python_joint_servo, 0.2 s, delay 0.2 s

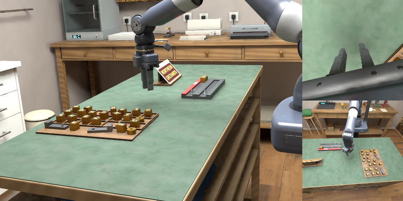R joints 10 59 54 0 68 -63, 645 -98 929, -1 0 -100, -81 59 1, 30. Torso joints 541. Base. Camera 13 1096 1243, 45 -86 -26, -89 -45 -6
arm.servo_j([0.166, 1.026, 0.941, 0.000, 1.185, -1.104])
arm.gripper.move(0.030)
torso.move(0.541)
base.move(0.000, 0.000, 0.000)

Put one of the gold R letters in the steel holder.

arm.servo_j([-0.032, 1.114, 0.770, 0.000, 1.272, -0.641])
